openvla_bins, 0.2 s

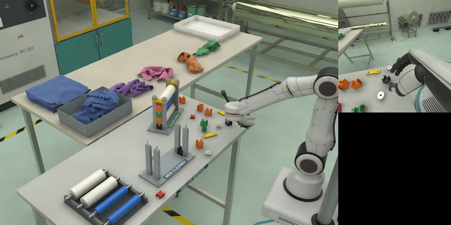R 335 35 1855, -27 34 90, 91 -21 36, 36, tips 21 38 176, 34 95 178, 9 96 178, -14 58 93, -30 55 85. Base. Camera 1103, 0 -84 -54

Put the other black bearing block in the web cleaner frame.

125 129 143 127 131 128 68 128 128 128 128 128 128 128 128 128 128 128 128 128 128 128 128 128 128
